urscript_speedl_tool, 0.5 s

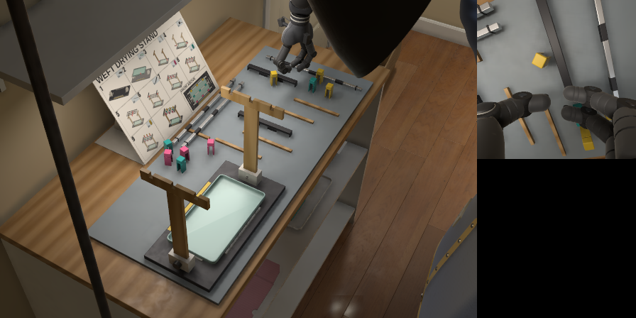R 180 1231 1624, -6 100 -7, 79 9 60, 15, tips 0 -20 159, 15 18 160, -15 18 160. Base. Camera 1318, 0 71 70, 100 0 0

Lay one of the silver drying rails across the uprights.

speedl(in_tool([0.029, 0.099, 0.012, -0.07, 0.00, -0.29]), a=5)
rq_move(230)
set_thumb([0.000, 0.000, 0.000])
set_index([0.000, 0.000, 0.000])
set_middle([0.000, 0.000, 0.000])
set_base([0.000, 0.000, 0.000])
